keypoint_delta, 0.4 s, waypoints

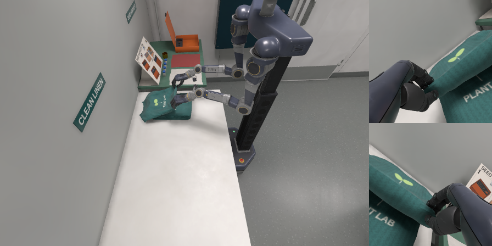R -115 902 1112, -40 92 -5, -91 -40 -7, 2, tips 14 43 122, 23 59 126, 3 61 127, -13 53 122, -28 54 110. L -112 905 898, -39 92 4, 92 39 -8, 1, tips 20 -44 122, 22 -61 126, 3 -59 125, -12 -53 121, -27 -55 109. Base. Camera 1030, -4 78 62, 100 5 0

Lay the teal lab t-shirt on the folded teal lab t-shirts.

R573554500472488501482488502t504524488i497483493m501488494r500500499l500500500 L571552499472488502482488501t500477488i498520492m501508496r500500500l500500500 B500500500
